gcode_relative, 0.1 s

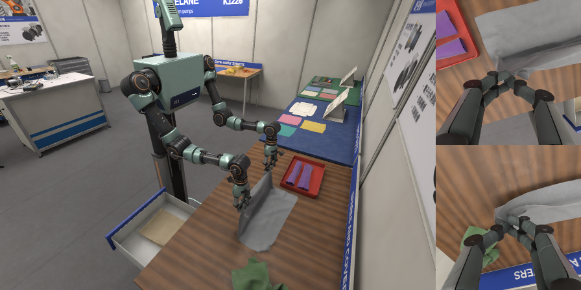R 572 -176 994, 9 2 -100, 24 97 4, 0, tips 0 -6 145, 12 7 146, -12 5 147. L 572 157 995, 9 -7 -99, -34 -94 4, 0, tips 0 6 144, 12 -6 146, -12 -4 145. Base. Camera 821 -724 1716, -47 69 -55, 83 56 -2

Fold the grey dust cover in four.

T1 G91 G1 X-6.5 Y0.1 Z-7.4 A0.2 B0.5 C0.0 S0.0
T2 G91 G1 X-7.2 Y0.0 Z-7.5 A0.1 B0.5 C0.0 S0.0
